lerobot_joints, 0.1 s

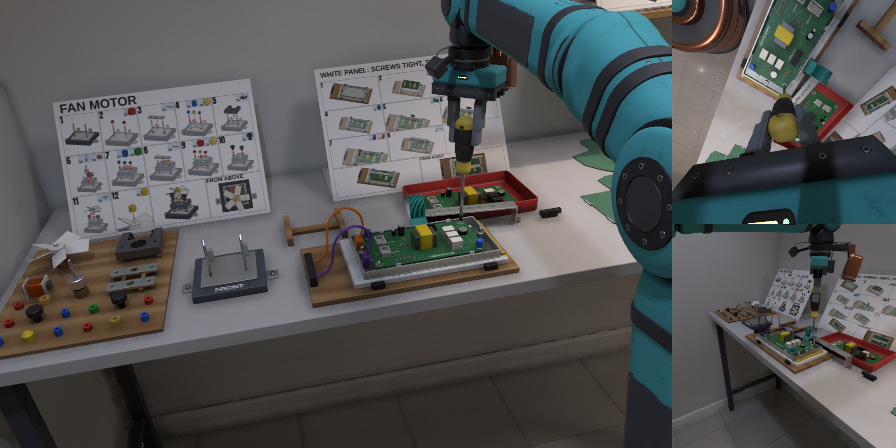R joints -10 5 82 2 94 43, 691 118 214, -3 2 -100, 54 84 0, 31. Camera -210 266 566, 86 9 -50, 5 -100 -8
{"j1.pos": -10.1, "j2.pos": 5.1, "j3.pos": 82.0, "j4.pos": 1.6, "j5.pos": 94.3, "j6.pos": 42.9, "grip.pos": 28}

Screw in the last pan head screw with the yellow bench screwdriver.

{"j1.pos": -10.2, "j2.pos": 5.2, "j3.pos": 81.1, "j4.pos": 1.5, "j5.pos": 95.1, "j6.pos": 43.0, "grip.pos": 0}
